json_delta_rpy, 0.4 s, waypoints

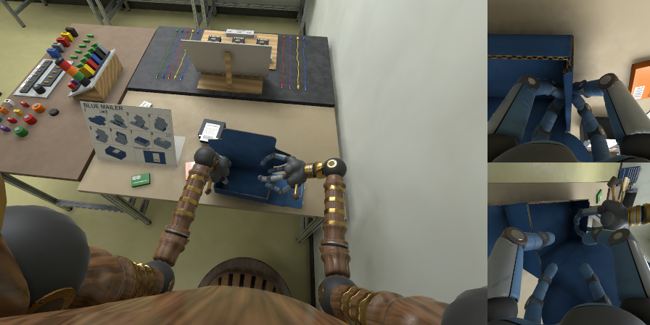R 560 -16 133, 6 84 -53, 72 34 61, 75, tips 0 -47 179, 46 0 178, 0 47 179, -47 0 179. L 581 202 38, 28 -5 -96, -64 74 -23, 10, tips 0 18 172, 14 -2 165, 3 -12 171, -15 3 172. Base. Camera 100 11 1020, 49 8 -87, 16 -99 0

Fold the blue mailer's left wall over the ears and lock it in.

{"right": {"position": {"x": -0.4, "y": 0.8, "z": -17.4}, "grip": 0.39, "thumb": {"thumb_x": 0.0, "thumb_y": -0.2, "thumb_z": -0.2}, "index": {"index_x": 0.4, "index_y": 0.0, "index_z": 0.1}, "middle": {"middle_x": 0.0, "middle_y": 0.5, "middle_z": -0.1}, "ring": {"ring_x": -0.6, "ring_y": 0.0, "ring_z": -0.1}}, "left": {"position": {"x": -0.6, "y": -0.4, "z": -1.9}, "rotation": {"roll": -0.2, "pitch": 0.2, "yaw": 0.0}, "grip": 0.00, "thumb": {"thumb_x": 4.0, "thumb_y": -2.9, "thumb_z": -1.1}, "index": {"index_x": -21.0, "index_y": 4.0, "index_z": -20.0}, "middle": {"middle_x": -17.8, "middle_y": 16.4, "middle_z": -10.5}, "ring": {"ring_x": 22.2, "ring_y": -21.1, "ring_z": -19.0}}, "base": {"forward": 0.0, "left": 0.1, "turn_left": 0.0}}
